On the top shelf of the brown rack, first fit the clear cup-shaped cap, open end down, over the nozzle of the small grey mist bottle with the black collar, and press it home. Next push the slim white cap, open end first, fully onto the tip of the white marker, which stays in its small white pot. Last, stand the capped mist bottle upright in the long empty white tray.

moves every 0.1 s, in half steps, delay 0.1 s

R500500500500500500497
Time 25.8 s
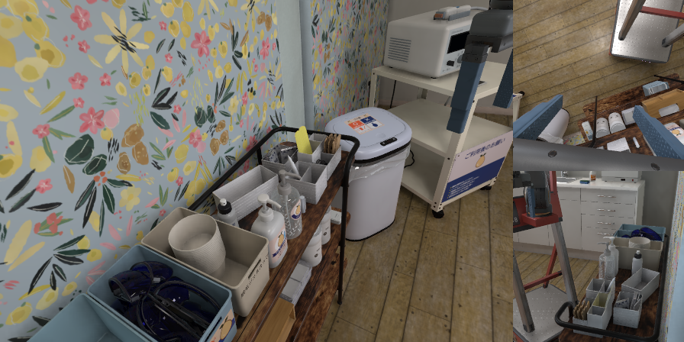C535 R593566368500600500414500449128e574467268

R485502501
R460506505500500500491
R432512509
R411516511500502500493
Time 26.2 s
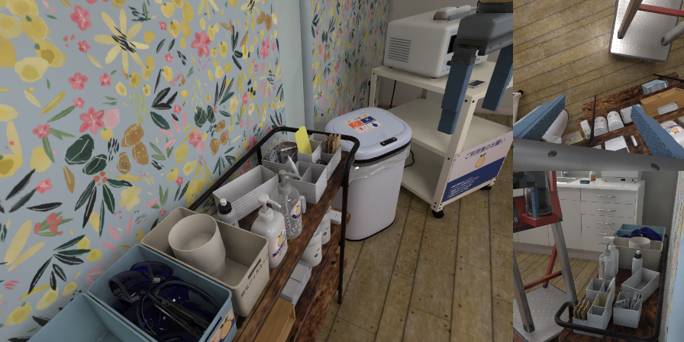C535 R587567369500600500414500449119e573467269

R396518512
R391520512500502500494
R391520512
R391518512499502503494
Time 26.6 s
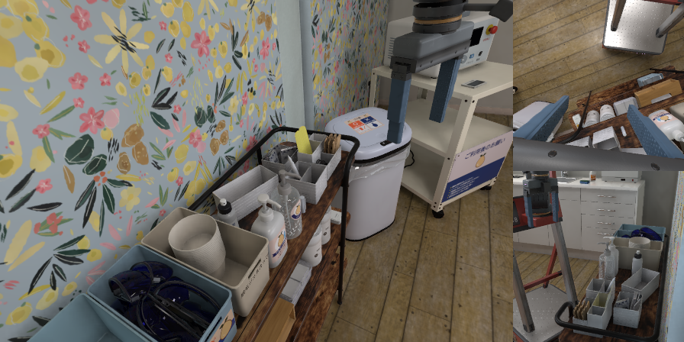C535 R564571371501600500413501450107e568467271

R391518512
R391520512501502502494
R389520513
R392520514501502502494
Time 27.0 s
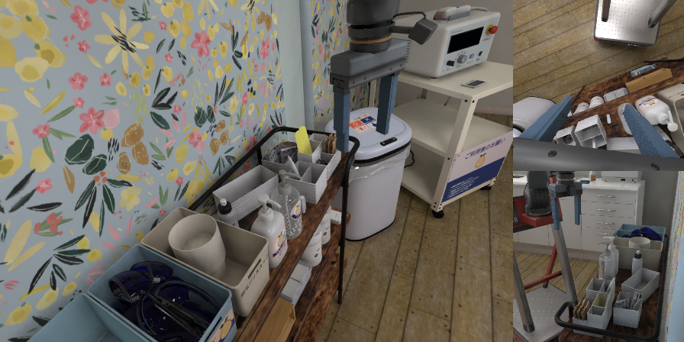C535 R541575374501600500413501452095e562469276

R392518514
R391518512499502503494
R391520512
R392522514501502502494
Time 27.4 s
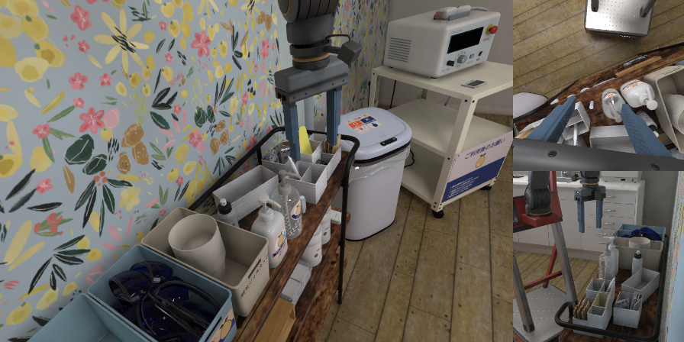C535 R514580377501600500412500453083e551474285

R392524514
R393526511501502502494
R394530513
R396536512501502502494
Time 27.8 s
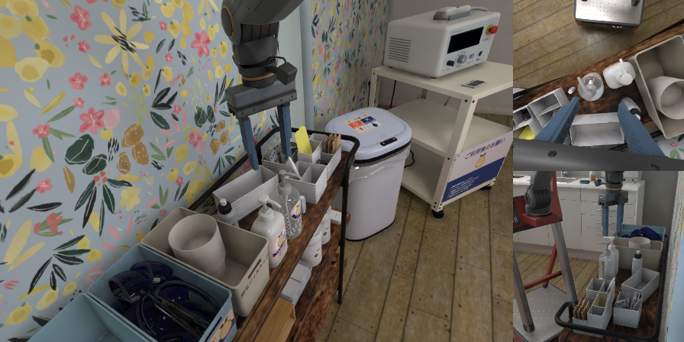C535 R493585379501600500411501454071e542479291

R397542511
R397544511501502502494
R401546514
R406548511
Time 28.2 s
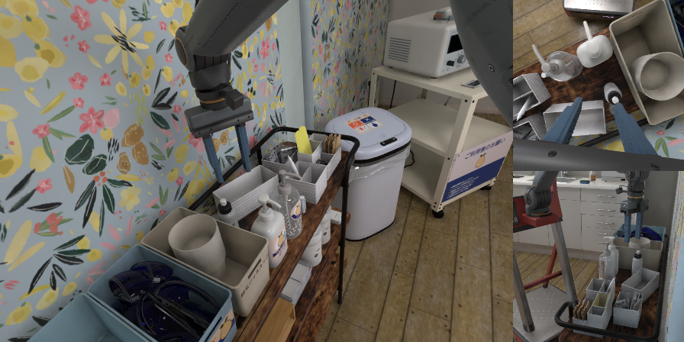C535 R468595382501600500410501455059e526492301

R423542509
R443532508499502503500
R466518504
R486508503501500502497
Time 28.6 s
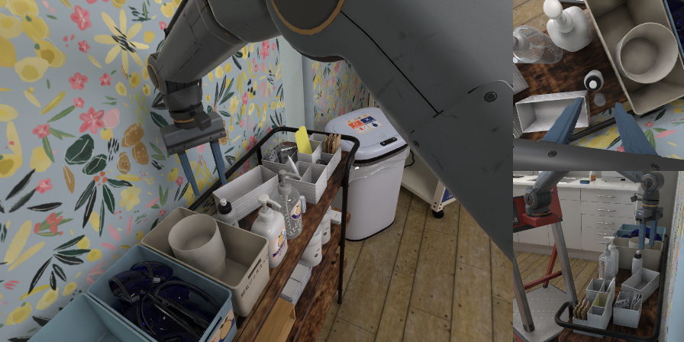C535 R456602383500600499410500456059e519500304

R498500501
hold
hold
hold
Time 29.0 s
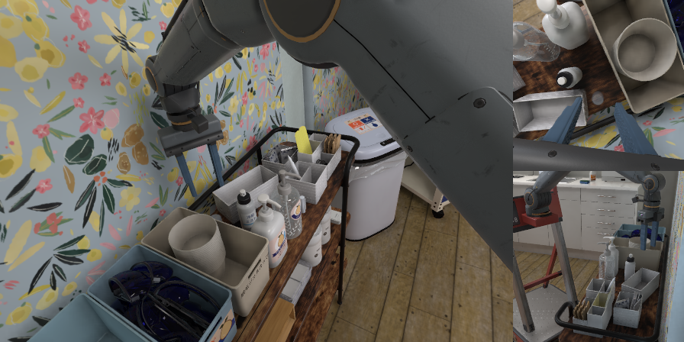C535 R455602383500600500410500456058e518501305

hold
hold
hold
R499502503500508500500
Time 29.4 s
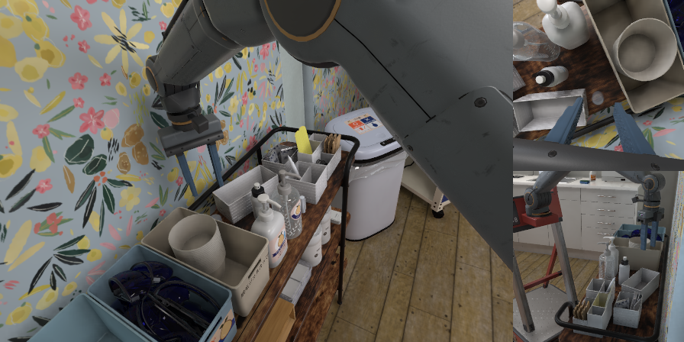C535 R455602383500600500410500456056e518501305

R497506504500518500500
R497512506500526500500
R495514507500530500497
R493516508500534500500
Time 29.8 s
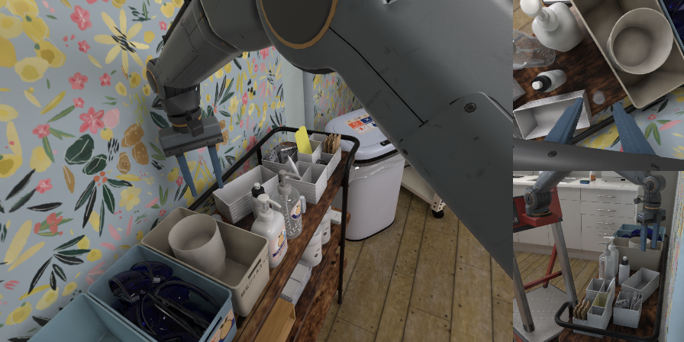C535 R454605384500600500404500472056e517503306

R493516508500536500500
R493516508500536500500
R496516509500536500500
R495516507500536500500
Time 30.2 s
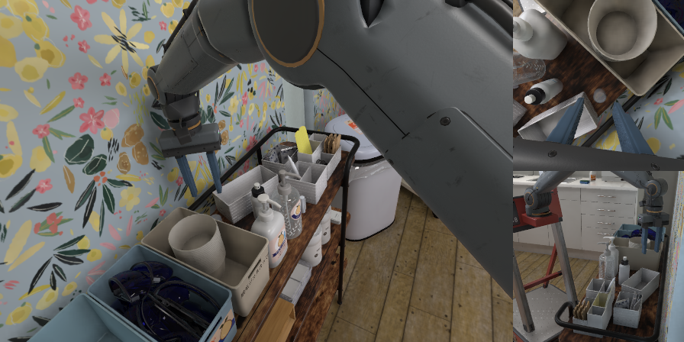C535 R453608386500600500400500500053e516506308

R497516506500536500500
R497516506500534500500
R497518506500534500500
R496518505500536500497
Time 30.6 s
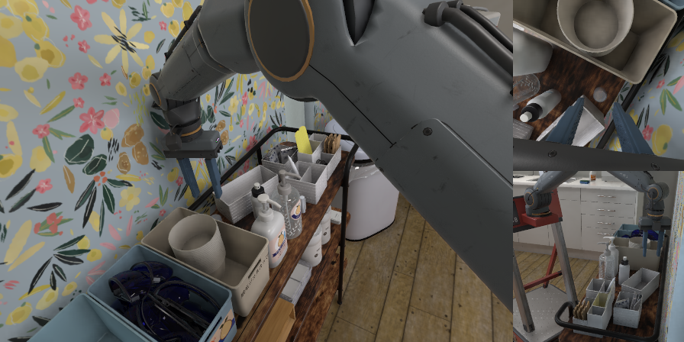C535 R452612388500600500403500526053e514509310

R496522505500534500500
R495550507500520500500
R495580507
R497578506
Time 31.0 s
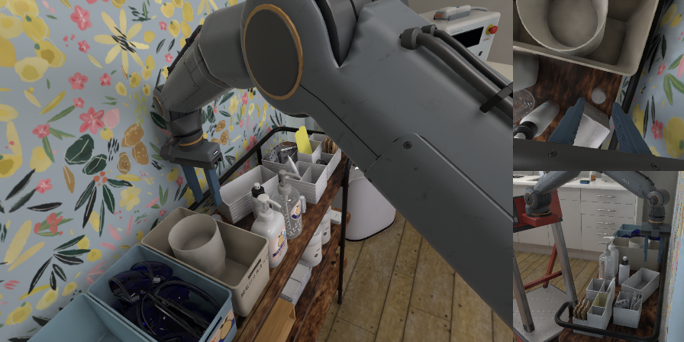C535 R451620389500600499409500541050e513512311

R499552503
R500526500
hold
hold
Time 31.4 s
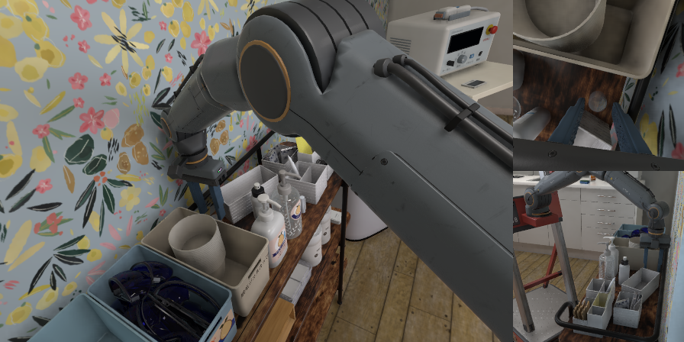C535 R450630389500600500409500541050e511518314

hold
R503520501
R503542501
R503550501
R500544500
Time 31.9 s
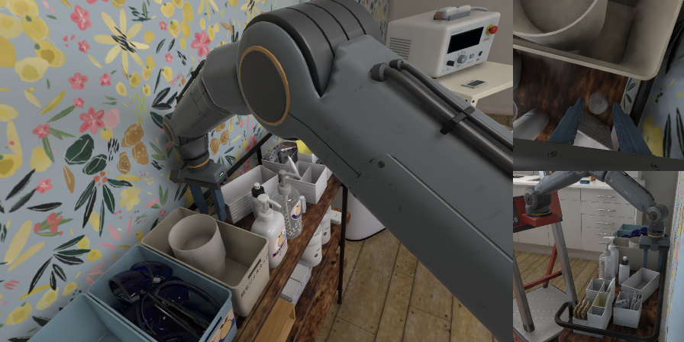C535 R451634390500600500409500541050e510520315

R500526500
hold
hold
R500500500500500500481
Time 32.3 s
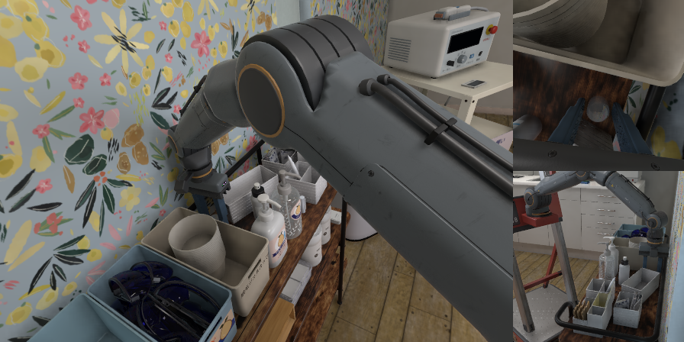C535 R451640390500600500409500541050e510523316

hold
hold
hold
hold
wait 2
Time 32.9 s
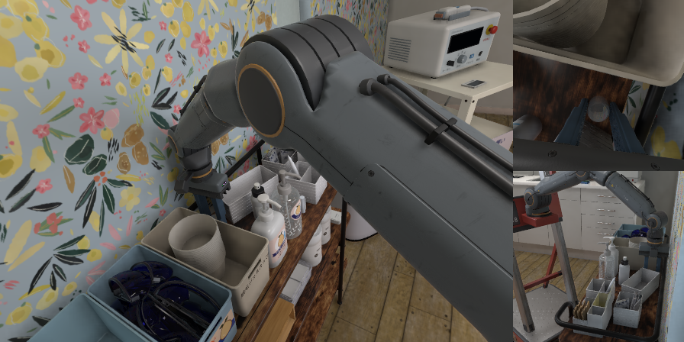C535 R451640390500600500409500541038e510523316

hold
R500476500500496500500
R500448500500488500490
R500418500500482500500
R500402500500478500500
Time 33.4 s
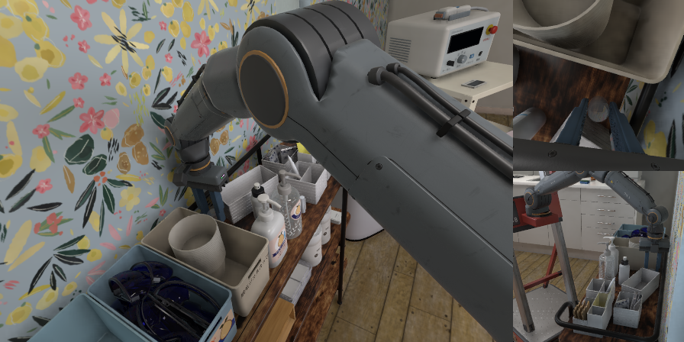C535 R451630390500600500406500534037e511518314

R500392500500474500500
R504394500499474498500
R523400501499472498500
R548414502500468500500
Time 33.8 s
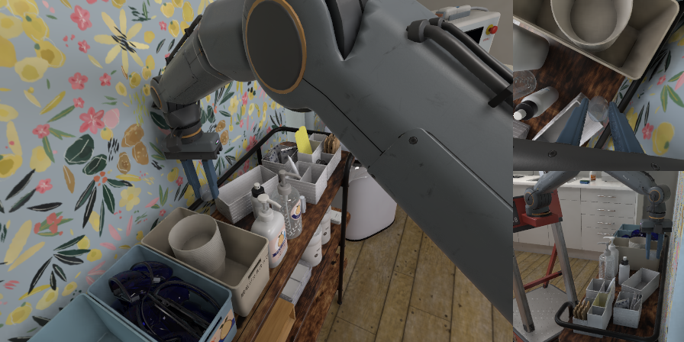C535 R453608390500600500401500514036e515508310

R577450500498468501500
R598482501500472500500
R605502501499474498500
R599506500499476498500
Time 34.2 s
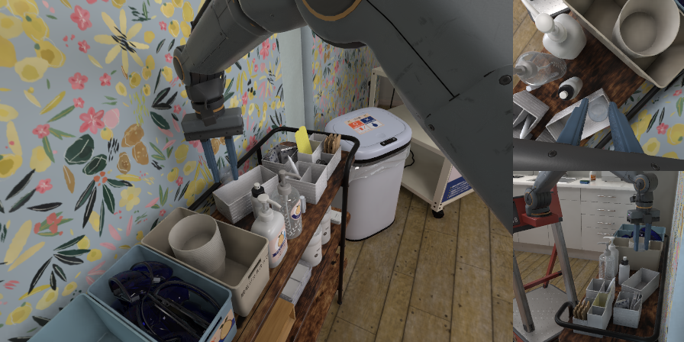C535 R469601390499600500400499494036e524499307

R580508501499482498500
R556504500500488500500
R528502501
R509500500
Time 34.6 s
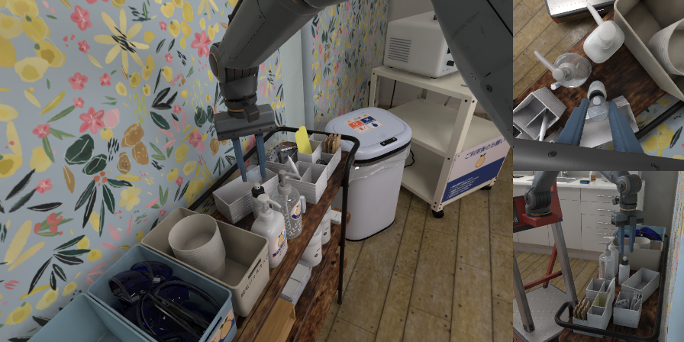C535 R485602390499600500402499482036e533492305

hold
hold
R498518501
R497536499500498500500
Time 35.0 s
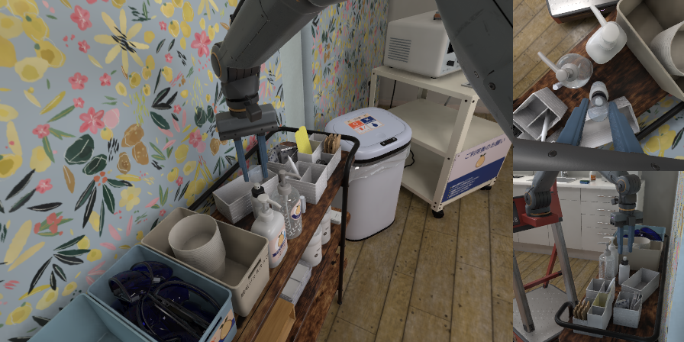C535 R485604390500600500402500482036e533493306

R497540499
R500530500
R500526500
R500524500
